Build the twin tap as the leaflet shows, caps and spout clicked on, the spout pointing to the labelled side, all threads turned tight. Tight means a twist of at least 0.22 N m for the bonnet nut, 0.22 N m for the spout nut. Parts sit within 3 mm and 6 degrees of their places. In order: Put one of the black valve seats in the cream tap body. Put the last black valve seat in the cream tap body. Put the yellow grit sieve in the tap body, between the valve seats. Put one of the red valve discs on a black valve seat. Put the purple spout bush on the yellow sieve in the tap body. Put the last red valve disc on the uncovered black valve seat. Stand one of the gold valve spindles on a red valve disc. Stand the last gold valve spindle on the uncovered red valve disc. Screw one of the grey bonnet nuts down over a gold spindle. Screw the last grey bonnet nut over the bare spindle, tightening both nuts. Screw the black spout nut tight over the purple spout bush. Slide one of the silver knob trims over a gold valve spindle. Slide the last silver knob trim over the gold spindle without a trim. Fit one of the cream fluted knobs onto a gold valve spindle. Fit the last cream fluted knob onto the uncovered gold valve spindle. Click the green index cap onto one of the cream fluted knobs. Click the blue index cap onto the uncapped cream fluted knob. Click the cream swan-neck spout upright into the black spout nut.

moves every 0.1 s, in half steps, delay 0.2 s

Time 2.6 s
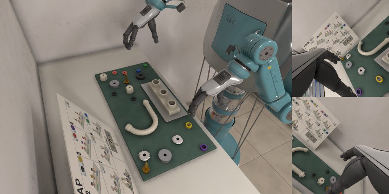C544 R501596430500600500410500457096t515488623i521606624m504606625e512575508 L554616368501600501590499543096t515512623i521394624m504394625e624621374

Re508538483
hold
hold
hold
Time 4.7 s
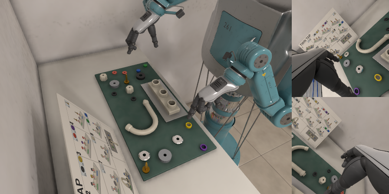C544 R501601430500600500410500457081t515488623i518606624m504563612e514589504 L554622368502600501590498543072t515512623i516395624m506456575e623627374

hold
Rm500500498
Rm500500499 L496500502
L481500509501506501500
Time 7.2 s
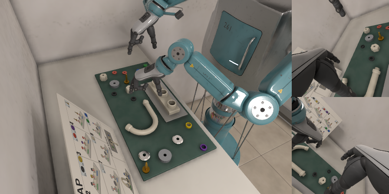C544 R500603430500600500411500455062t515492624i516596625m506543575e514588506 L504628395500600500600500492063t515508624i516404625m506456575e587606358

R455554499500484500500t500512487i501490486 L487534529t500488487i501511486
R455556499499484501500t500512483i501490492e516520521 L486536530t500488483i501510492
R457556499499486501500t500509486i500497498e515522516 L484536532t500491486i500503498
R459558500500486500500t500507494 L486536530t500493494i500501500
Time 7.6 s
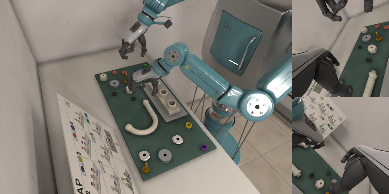C544 R491613430500600501416501446038t516508620i516578609m506543575e515589512 L502634400500600500600500492038t516492620i516422609m506456575e586607363

R459560500500484500500t500508499i501493498m500500498 L486536530t500493499i501507498m500500498
R460560499499484501500t500500499i500498500m500500499 L486536530t500500499i500502500m500500499
R465562500499486501500t501504499 L486536530501502501500t501496499
R467562500499486499500t501510496i501493498m500500499 L487536532t501490497i501507498m500500499
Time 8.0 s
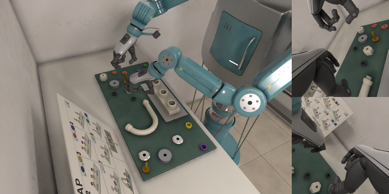C544 R482626430500600501422501437025t516518608i517573607m506543574e518592515 L499642407500600500600500492025t516482608i517427607m506456574e584609369

R469562499500484500500t500500499i500501500m500500501 L487536529t500500499i500499500m500500501e491498522
R470564500499484501500t500500499i500498500 L487538529t500499500i500501500e485490516
R474566498499486501500t500497501i499505501 L487538529t500503501i499495502e482486514
R479568500500486500500 L487536529e481486512
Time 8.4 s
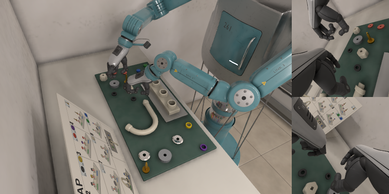C544 R474639430500600500430501429015t516525605i517567606m506543573e519595514 L496650413500600500600500491016t516475606i517433606m506456573e583609374

R482566499500486500500 L488534525e481484512
R487562499500486500500i500501501 L490530520i500499500e484486512
R492552500499488501500 L493526513e488490510
R497538500499492501500 L496520510e493494507
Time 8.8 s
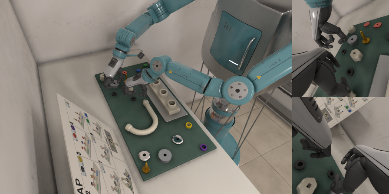C544 R470654429500600500438500421020t516522606i517572607m506543574e520597511 L493657419500600500600500491021t516478607i517428608m506456574e579606377

hold
hold
hold
R500500500
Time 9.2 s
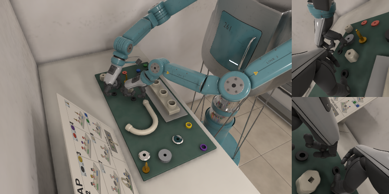C544 R468662429500600500443500418020t516522606i517572608m506543574e521599508 L492662422500600500600500491021t516478607i517428608m506456574e577604379

R500502500 L500502500
R500510500 L500510500
R500518500501500499500 L499520499500498497500e496496504
R500520500 L499522499e493492505
R500518500t500502500i500497500 L499518501t500498500i500502500e493494502
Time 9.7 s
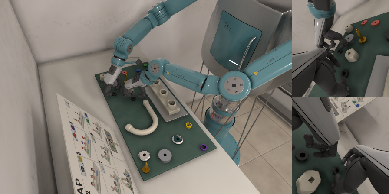C544 R468662429500600500443500418020t516522606i517572608m506543574e521599508 L492662421500600500600500491021t516478607i517428608m506456574e577604379

R500512500t501505500i501495500 L500512503t501495500i501505500e496494499
R500506500i501495500 L500508500e496494496
Ri501495500 L501506499500500500500i501505500e499496499
Ri500495500 Li500505501
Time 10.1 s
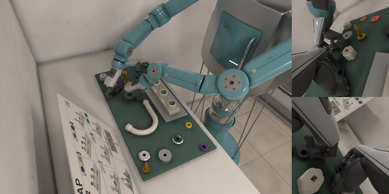C544 R468666429500600500443500418018t517524606i517571608m506543574e522600507 L492666421500600500600500492019t517477607i517429607m506456574e575603379

Rt500501500i500495500 Lt500498500
Rt500502500i500495500 Lt500498500i500505500
Rt500503500 Lt500497500
Rt500499500i500499500 Lt500499500i500503500
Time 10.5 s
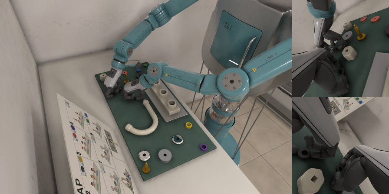C544 R468666429500600500443500418012t517527606i517566607m506543574e522600506 L491666421500600500600500492013t517473607i517434608m506456574e575602379

R502496504t500501499i500498499m500500499 L504496498t500499499i500501499m500500499
R504486504t501503498i501496498m500500497 L506484497t501498498i501504498m500500497e496494480
R513472504500504500500t501505498i501495498 L518468492t501496498e499490456
R527464506500510500500t501506498i501494498m500500497 L536460484t500498499i500503499m500500497e513494441
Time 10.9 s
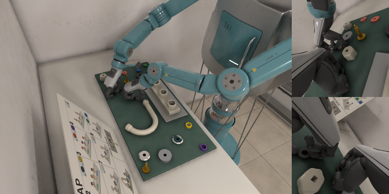C544 R469666429500600500443500418011t517527606i518565608m506543574e522600507 L492666421500600500600500492011t517472607i517435608m506456574e575602379

R553460510500512500500m500500497 L561456477t500496499i501505499m500500497e531506428
R574462514500516500500m500500497 L581458468t500495498m500500497e545512422
R586466516500518500500m500500497 L590464463i501506498m500500497e553512421
R590470517500518500500 L593468463t500494497i501507497m500500497e556508427
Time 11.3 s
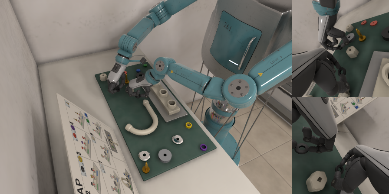C544 R475659431500600500438500421010t518528606i518564608m506543570e523600513 L499658418500600500600500492010t518471606i518436607m506456570e578602367

R591476519501516499500t500505498m500500497 L596476463e559506432
R593478517501516499500 L595482462t500494498m500500497e562504435
R593482517500518500500m500500497 L586490465
R593486517500518500500 L572500471m500500497
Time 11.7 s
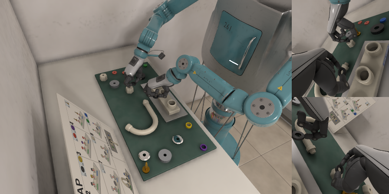C544 R494652435500600500429500430010t518529607i518564608m506544567e529603523 L519651411500600500600500492010t518471607i518436608m506456567e590604351

R581494515501516499500m500501498 L542504484
R566504511501512499500 L514502494
R537506507 Lt500494497m500499499
R514502502500502500500
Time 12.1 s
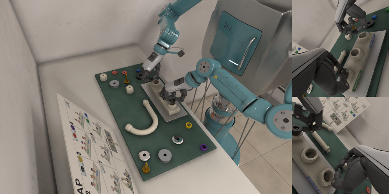C544 R511649438500600500421500439010t518529607i518564608m506544564e536607526 L533650405500600500600500492010t518471607i518436608m506456564e601604342

hold
R500502500501500499500
hold
hold
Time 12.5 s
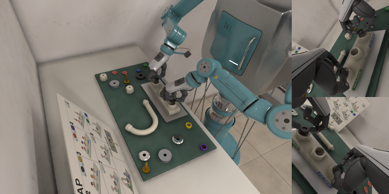C544 R518650439500600500418500442010t518529607i518564608m506545564e539609527 L534650405500600500600500492011t518471607i518436608m506455563e601604342

R500506500494500497500 L500508500497500500500
R500514500491500495500t500504498i501495498m500500499 L500516500493500502500t500495498i501505498
R500514503493500496500t500501499i500498499 L499516501t500498499i500502499
R500510500t500499500i500501500m500500501 L497512500t500501500i500499500
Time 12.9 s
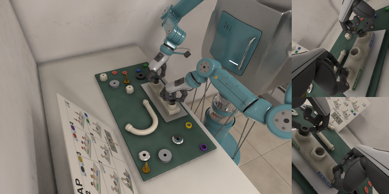C544 R518650439501600499418500442010t518529607i518564608m506545564e539609527 L534650404500600499600500492011t518471607i518436608m506455563e601605343

Rt500498500m500500501 Lt500502500
Rt500497500i500502500 Lt500503500i500498500
Rt500497500i500503500 Lt500503500i500497500
R496500502500498500500t499498500m500499504 L501500499i500496500
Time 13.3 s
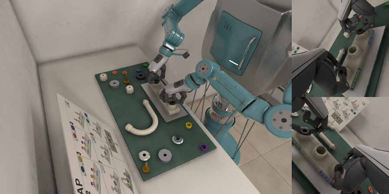C544 R518653439503600496418500442012t518528607i518565608m506545564e540609529 L534653405500600497600500492012t518472607i518436608m506455563e601606344

R486492506500492500500t499496500i499506500m500500506 L508492491500498500500t499505500i499491500m500501504
R472484515501486501500m500500506 L516486479500496500500m500500506
R453484528501474501500m500500506 L534490460503492500500i499496500m500500506
R435488538501466501500m500499505 L548502441503488500500t500501500m500500506
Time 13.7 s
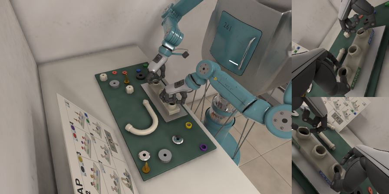C544 R517652440503600496420500440016t517524607i517568608m506544567e539608530 L534652404500600497600500493017t517475607i518431608m506456563e601605343

R427492541500462500500 L558518431503486500500i500501500m500500505e573484453
R425494543500462500500m500500502 L556530432503484500500i500501500m500501504e575482457
R425498543501462501500 L544542449503486500500m500500503
R425502543501462501500 L531548466501490499500
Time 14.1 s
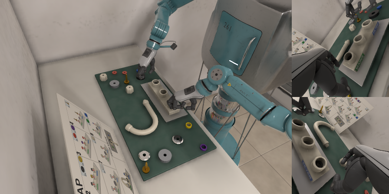C544 R504649447503600498436500424020t517522607i517572608m506543574e533596538 L544652393500600499600500501022t517479607i517427608m506456571e613603335

R425504543500462500500 L515534484500494500500m500500501
R425506543500460500500
R425510543500460503500 L499500499
R428516540500460503500
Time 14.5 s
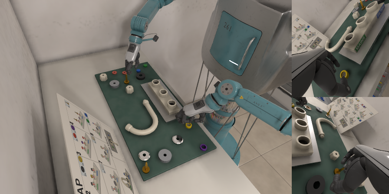C544 R488650456502600499459500409021t517522607i517572608m506544574e528586541 L551661385500600500600500508022t517479607i517428608m506456574e623602331

R431524540500460503500
R435534538501460501500 L500500500
R449544529500464503500
R465550520500468503500
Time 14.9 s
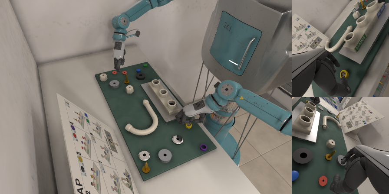C544 R474652464501600500483500401021t517522607i517572608m506544574e524586535 L550661385499600500600500509022t517479607i517428608m506456574e623602331

R482536511501480501500
R493514505
hold
hold
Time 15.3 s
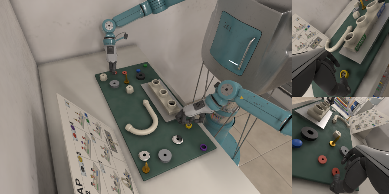C544 R464662469501600499509499400021t517522607i517572608m506544574e519591521 L550661384500600500600500509022t517479607i517428608m506456574e623602331

hold
hold
R500508503 L500510497
R500518503 L500520494500498497500
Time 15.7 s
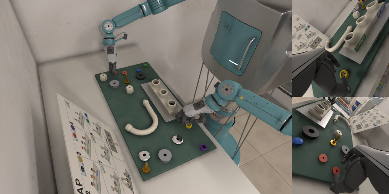C544 R464662470500600500509500400021t517522607i517572608m506544574e519591521 L550661385500600500600500509022t517479607i517428608m506456574e623602331

R501520501 L500522497
R500518500t500503500i500497500 L500518500t500497499i500503500
R500512500501502501500t500505499i500495500 L500512500t500495499i500505500
R500506500 L500506500t500495500
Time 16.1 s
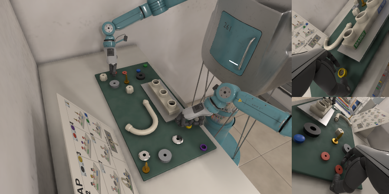C544 R464665470500600500509500400021t517522607i517572608m506544574e519592520 L550664384501600500600499510022t517479607i517428608m506456574e623603332

R500504503500500500500i500495500 Li500505500
Rt500502500i500495500 Li500505500
Lt500498500i500505500
Rt500502500i500495500 L500500500t501498500i501505500
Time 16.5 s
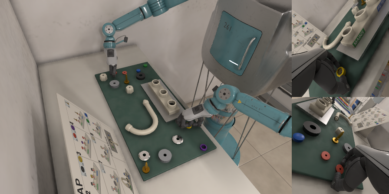C544 R464666470500600500509500400014t517526606i517568607m506544574e519592519 L551666384501600500600499510015t517474607i517433608m506456574e624604333

Rt500500501 Lt500500499i500501499
R500502503t500500499i500499500 L500498500t500498498i500503498m500500498
R500494503t500502499i500498499m500500497 L500490500t500496497i501504497m500500497
R501482501501502501500t501505498i501496498 L497476503500502500500t500496498m500500497
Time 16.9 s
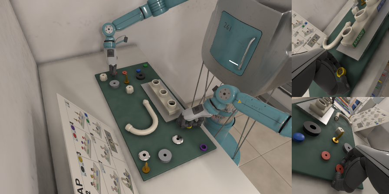C544 R464666470500600500509500400011t517527607i518564608m506544574e519593519 L551666384501600500600499510013t517474607i518436608m506457574e624604333

R508464491500508500500t501504499m500500497 L491458513500504500500t500495499i501506498m500500497
R518452481500514500500t501505498i501494498m500500497e508476548 L481446526500506500500m500500497e467492500
R531446463500520500500m500500497 L465444550500508500500m500500497e443500515
R547446446500524500500t500506498m500500497 L454450571500510500500m500500497e422512535
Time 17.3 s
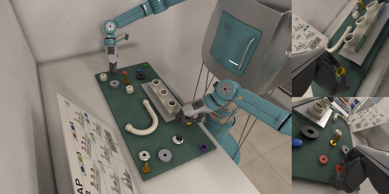C544 R465661469500600500505500400010t517528606i518564607m506544571e520591523 L549659386501600500600499508011t518472606i518436608m506456570e622603332

R559458432499526499500m500500497 L446460583500510500500e414518549
R563468425499526499500 L442470588500510500500i501507497m500500497e415516560
R565476424499526499500m500500497 L442482590500510500500e418512569
R567484423497526500500 L443492589500512500500m500500497e425508570
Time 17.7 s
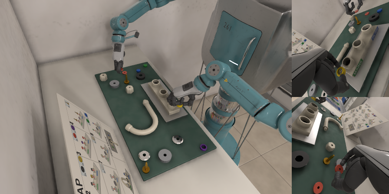C544 R476651457500600501487501401010t517529607i518564608m506544567e522586533 L539649401501600500600499501010t518471606i518436608m506456567e607604338

R567496423497528500500m500500497 L450502579500510500500e442506563
R563508425499526499500 L459508563501508501500e459506554
R550522440499524499500 L476508535m500499499e479504529
R538532456500520500500m500501499
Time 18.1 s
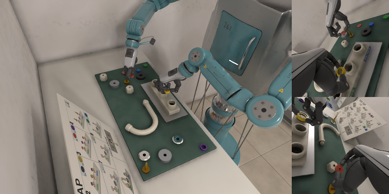C544 R488648443499600500471500404010t517529607i518564608m506544565e522588531 L529648417501600500600499494010t518471606i518436608m506456564e591606353

R520522478
R507508493500504500500
hold
hold
